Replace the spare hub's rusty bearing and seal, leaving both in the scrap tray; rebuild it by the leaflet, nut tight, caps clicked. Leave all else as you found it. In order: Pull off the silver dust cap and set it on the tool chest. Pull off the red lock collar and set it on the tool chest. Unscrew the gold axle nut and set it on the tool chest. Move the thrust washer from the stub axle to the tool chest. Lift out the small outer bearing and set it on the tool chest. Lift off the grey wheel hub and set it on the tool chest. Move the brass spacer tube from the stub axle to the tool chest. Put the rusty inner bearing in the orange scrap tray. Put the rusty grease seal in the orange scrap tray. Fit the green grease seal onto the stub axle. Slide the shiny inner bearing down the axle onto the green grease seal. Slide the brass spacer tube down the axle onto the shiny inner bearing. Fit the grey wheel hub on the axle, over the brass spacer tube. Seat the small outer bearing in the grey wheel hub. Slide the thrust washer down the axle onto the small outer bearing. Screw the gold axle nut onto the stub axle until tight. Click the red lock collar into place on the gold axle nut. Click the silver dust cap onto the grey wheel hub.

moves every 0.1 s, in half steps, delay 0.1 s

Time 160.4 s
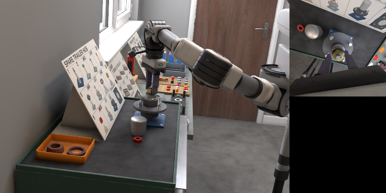C519 R515613591500600500439500579042e552566509

R500500500500390500500e502498500
R500500500500414500460
R500500500500448500460
R500498500500474500460
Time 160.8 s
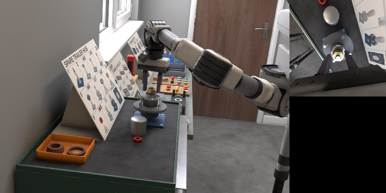C519 R515613591500600500402500521041e553564510

R500500500500492500465
hold
hold
hold
hold
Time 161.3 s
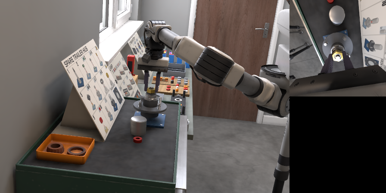C519 R515613591499600500401499515029e553564510

R502500500500550500500
R502500500500600500500
R502500500500628500500e476552499
R502500500500632500500
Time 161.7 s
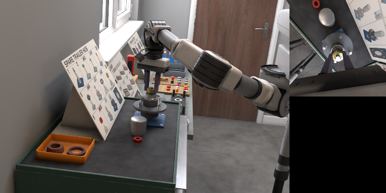C519 R515613591499600500416499554029e552567509

R502500500500632500500
R502500500500632500500e494514501
R502500500500632500500
R502500500498632500500e502494500
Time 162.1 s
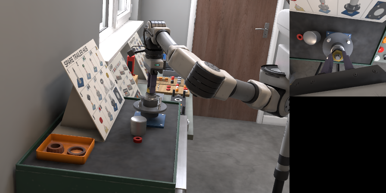C519 R515613592499600500501500600029e548575510

R502500500500632500500
R502500498500632500500e504494498
R502500498498632500500e500500500
R502500498498630500500e506488497
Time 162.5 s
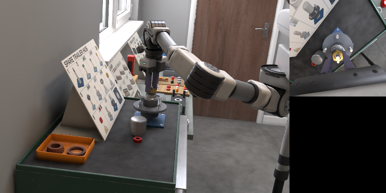C519 R515613592500600500579500561029e548575510

R502500498500630500500e500502500
R502500498500632500500e502498498
R502500498498632500500e498504500
R502500498500632502500e504494498
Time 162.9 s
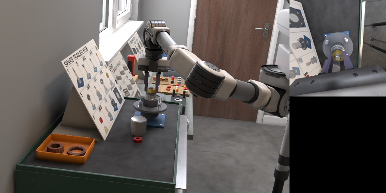C519 R515613592500600500597500476029e548575510

R502500498500630500500e502500498
R502500498498630502500e498504500
R500500498500632502500e500502500
R500500498500632500500e500500500
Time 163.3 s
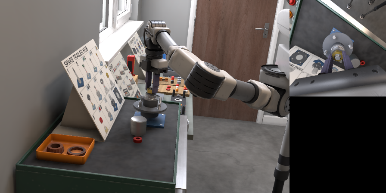C519 R515613592500600500542501409029e548575509

R500500498498630500500e502494500
R500500498500628500500e500500500
R500500498500612502500e504492500
R500500500500588502513e502496500
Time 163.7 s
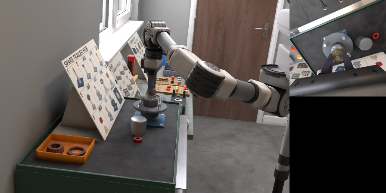C519 R515613592500600500458500409029e548575509

R500500500500554502500
R500500500500526500500
hold
R500500500500502502500
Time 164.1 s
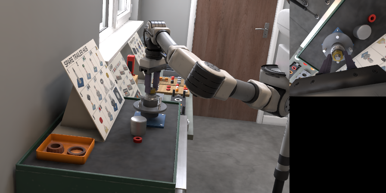C519 R515613591500600500437500422042e548575509

hold
hold
hold
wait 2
R500500500500450500500
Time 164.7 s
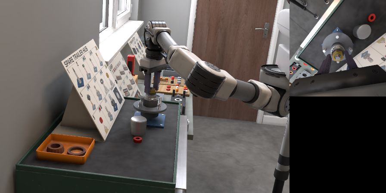C519 R515613591499600500437500423042e548575509

R500500500500400500500
R500500500500372500500e520452500
R500500500502372500500
R500500500502370500500e512478499
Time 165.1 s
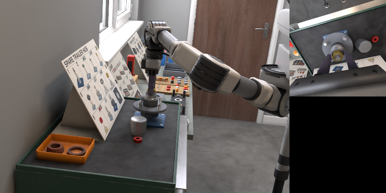C519 R515613592499600500497500400042e550569509

R500500498502370500500e504496500
R500500500500370500500e498506500
R500498500500370500500e500496502
R500500502502372500500e498502500
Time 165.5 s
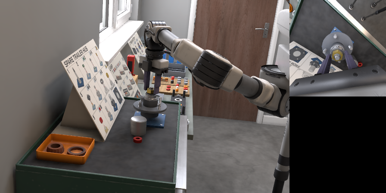C519 R515613591499600500583500444042e552566509

R500500500502372500500e498504498
R500500500502370500500e500502500
R500500500500370500500e500500500
R500500500500370500500e502496500
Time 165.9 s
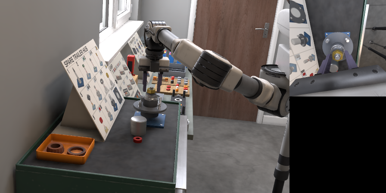C519 R515613591499600500595501530042e552566509

R500500500500370500500e496506500
R500500500500370500500
R500500500502370500500e500502500
R500500500500370500500e502498498
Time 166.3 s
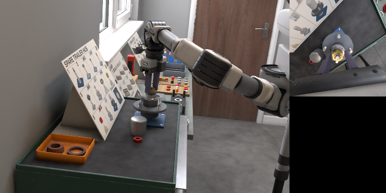C519 R515613592500600500536500593042e552566509

R500500500500370500500e496510498
R500500500500370500500e502494500
R500500500500370500500e500502498
R500500500500372500500e500502500
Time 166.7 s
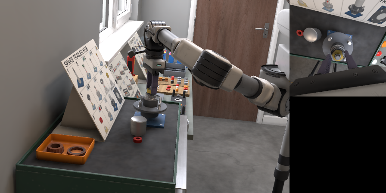C519 R515613591500600500449500586042e552566509

R500500500500374500500e498506500
R500500500500390500500
R500500500500414500460
R500500500500448500460
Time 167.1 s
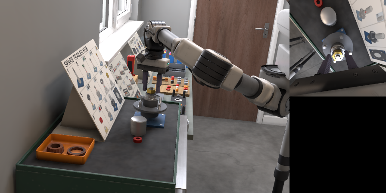C519 R515613591500600500404500528042e553564510

R500500500500474500460
R500500500500492500461
hold
hold
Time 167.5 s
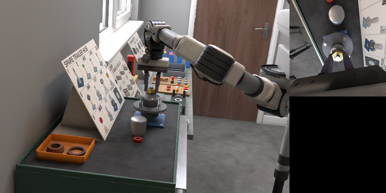C519 R515613592500600500401500516029e554563510

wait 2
R502500500500550500500e489526495
R502500500500600500500
R502500500500628500500
R502500500500632500500
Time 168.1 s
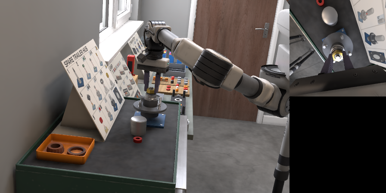C519 R515613592500600500417500555029e551569509

R502500500500632500500
R502500500500632500500e490522501
R502500500500632500500
R502500500500632500500e498504500
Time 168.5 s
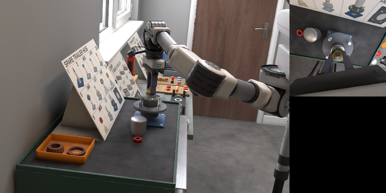C519 R515613592500600500491500600029e548575509

R502500500500632500500e500500500
R502500498500630500500e504492498
R502500498500630500500e502500498
R502500498500632500500e498506500
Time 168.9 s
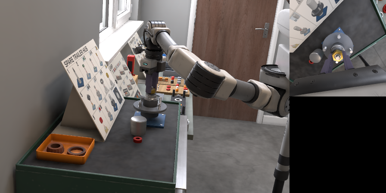C519 R515613592500600500572500569029e548574509

R502500498500632500500e500502500
R502500500500632500500e500500500
R502500498500630502500e504494498
R502500498500630502500
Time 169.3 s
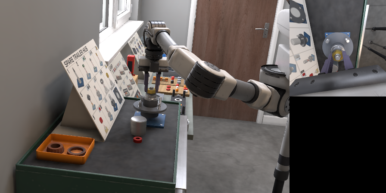C519 R515613592500600500599500486029e548575509

R502500498500630500500e502498498
R502500498500632500500e500502500
R502500498500632502500e506490497
R502500498500630502500
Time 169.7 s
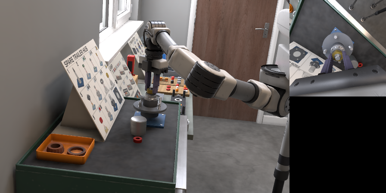C519 R515613592500600500560500420029e548575509

R502500498500630502500e504494498
R500500500500628500500e500500500
R500500500500610500500
R500500500500586500513
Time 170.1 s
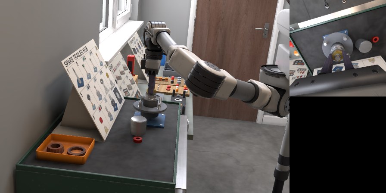C519 R515613592500600500475500403029e548575509

R502500498500552500500
R502500498500526500500
hold
hold
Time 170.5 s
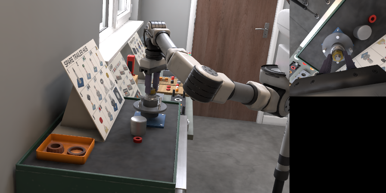C519 R515613591500600500437500422042e547578510

hold
hold
hold
R500500500500450500500
R498500502500400500500
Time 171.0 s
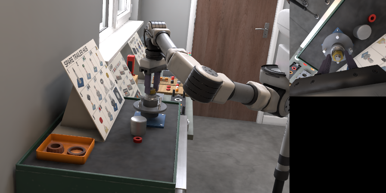C519 R515613591500600500445500416042e547577509

R500500500500372500500
R500500500500370500500
R500500500500370500500e522450500
R500498500500370500500e514468500
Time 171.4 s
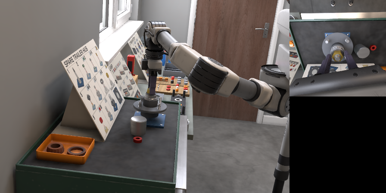C519 R515613592500600500531500405042e551569509

R500498500500370500500e510482499
R500500500502372500500e502500498
R498500500500372500500e504496498
R500500500500370500500e498506498
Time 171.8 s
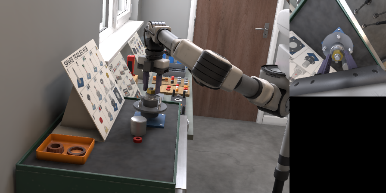C519 R515613591500600500593500464042e552567509

R500500500500370500500e502496500
R500500500500370500500e500504496
R500500500500370500500e504492500
R500500500500370500500e500502498
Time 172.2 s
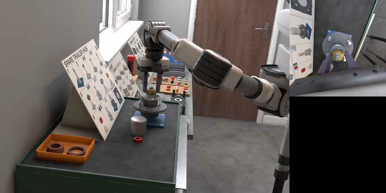C519 R515613592500600500586500551042e552566509

R500500500500370500500e502496500
R500500500500370502500e498506498
R500500500500370502500e502496500
R500500500500372500500e500502500
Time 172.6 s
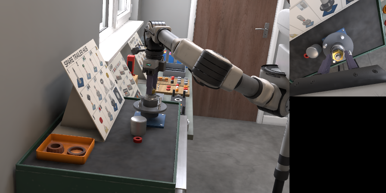C519 R515613591499600500513500599042e552566509

R500500500500372500500e500502500
R500500500502370500500e498504500
R500500500500370500500e500498500
R500500500500374500500e500498500
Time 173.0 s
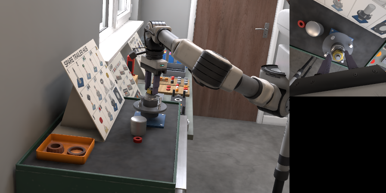C519 R515613591499600500431499572042e552566509

R500500500500390500500
R500500500500412500460
R500500500500446500460
R500500500500476500460
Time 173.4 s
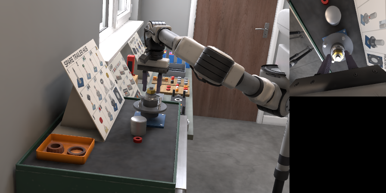C519 R515613591499600500402499521042e553564510

R500500500500492500500
hold
R502500500500500500470
hold
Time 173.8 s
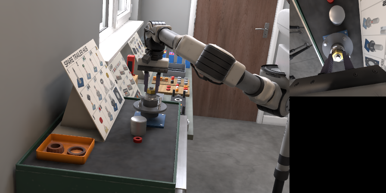C519 R515613591499600500401499515029e554562510

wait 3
R502500500500548500500
R502500500500596500500e479544496
R502500500500624500500
R502500500500626500500
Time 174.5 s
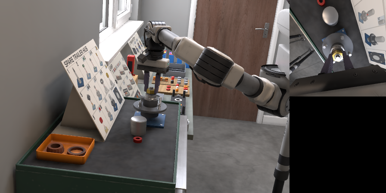C519 R515613591499600500415499553029e551569509

R502500500500628500500
R502500500500628500500
R502500500500628500500e494514501
R502500500498626500500
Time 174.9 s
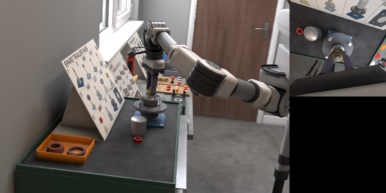C519 R515613592499600500485499599029e548575509

R504500500498626500500e502494500
R504500498498626500500
R504500498498628500500e504492500
R502500498498628500500e502496500
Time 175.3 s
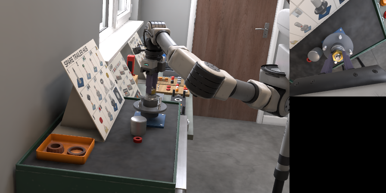C519 R515613592500600501565500576029e548576509

R502500498498626500500e502496500
R502500498498626500500e500500500
R502500498498626502500e502496500
R502500498498626502500e504494498
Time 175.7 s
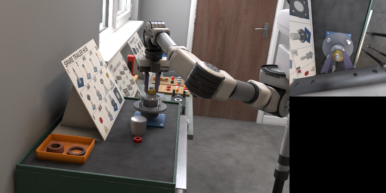C519 R515613592500600501600500499029e548575509

R502500498498626502500e500504498
R502500498498628502500e502496498
R500500498500628502500
R500500498500624502500e504492498
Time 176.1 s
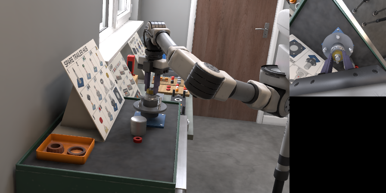C519 R515614592500600500564500423029e548576509

R500500498500610502500e504494498
R500500498500592502500
R500500498500576502500e498508500
R500500498500564502500e506488499
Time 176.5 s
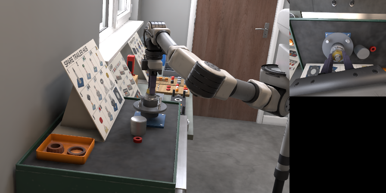C519 R515614592500600500499500400029e548576509

R500500500500552502500
R500500500500540500500
R500500500500526500500
hold
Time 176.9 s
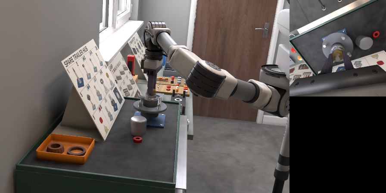C519 R515614592500600500468500405029e548575509

hold
hold
R500500500500504500516
hold
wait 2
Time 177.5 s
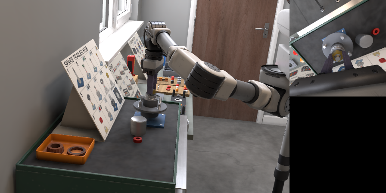C519 R515614592500600500466500406029e548575509

hold
hold
hold
hold
R500474500
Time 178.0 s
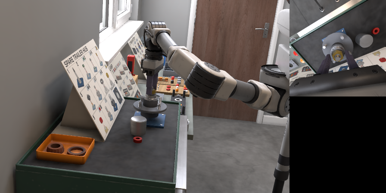C519 R515614592500600500465500406045e548575509

R500452496500498500497
R495452476
R488474449500496500500
R481498418500492500500e537504448
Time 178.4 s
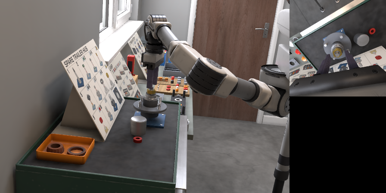C519 R514606589499600500465500406045e550572507

R477516396500488500500e547510435
R476532388500484500500e561498431
R474544390500484500500e560502437
R475554394498484500500e552516444
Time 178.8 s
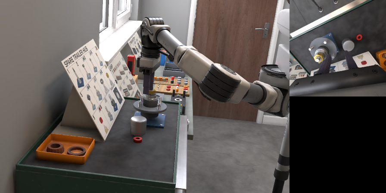C519 R510610569500600501474500403042e562573494

R477562402500484500500
R481574414500484500500
R484582427500486500500
R489576451498492500500
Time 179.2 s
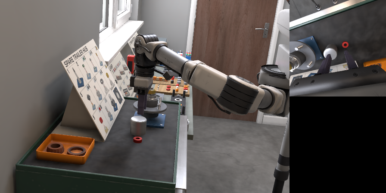C519 R505623550500600501485501401042e569581485

R493562475500494500500
R497538492
R500518498
R500504500
